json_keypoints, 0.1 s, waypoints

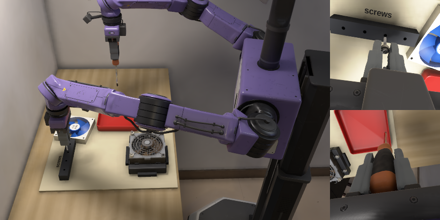R 586 -96 265, -1 1 -100, 24 -97 -1, 30. L 675 212 94, 0 0 -100, 25 -97 0, 13. Camera 188 992 948, 14 -76 -64, -98 -20 2
{"right": {"points": [586.9, -96.6, 384.7, 579.8, -71.5, 264.9, 591.8, -119.8, 264.5]}, "left": {"points": [675.2, 211.5, 213.7, 679.2, 195.5, 93.6, 671.1, 227.6, 93.7]}}

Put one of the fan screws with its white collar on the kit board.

{"right": {"points": [586.7, -96.4, 385.3, 580.8, -75.6, 265.5, 590.5, -115.4, 265.1]}, "left": {"points": [673.2, 211.0, 197.7, 676.9, 197.0, 77.6, 669.5, 225.4, 77.7]}}
